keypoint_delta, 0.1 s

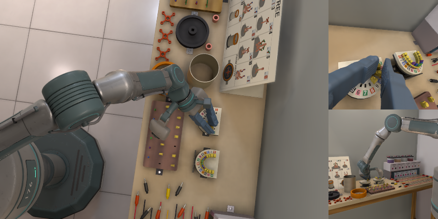R 170 1230 96, 58 61 -55, -60 -14 -79, 11. Base. Camera 1301, 1 99 13, 100 -1 0

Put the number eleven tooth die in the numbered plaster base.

R500504500497499496502500503 B500500500
